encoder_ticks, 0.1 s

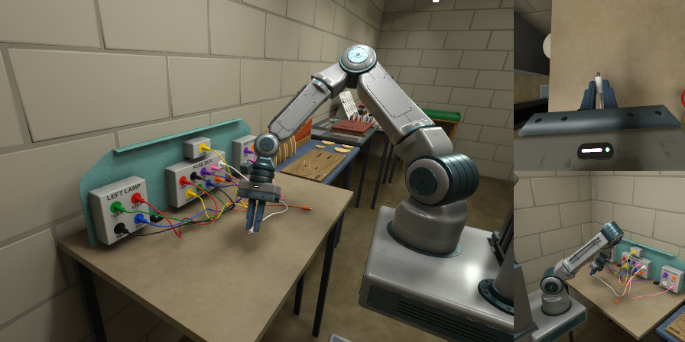R joints 40 50 58 120 -19 32 -67, 464 154 74, -11 50 -86, 99 4 -11, 11. Torso joints 556. Base. Camera 173 723 492, 42 -83 -37, -88 -46 4
2499,2613,2713,3415,1836,2417,1290,11,556,0,0,2048

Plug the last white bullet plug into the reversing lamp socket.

2590,2593,2702,3408,1893,2429,1332,0,556,0,0,2048
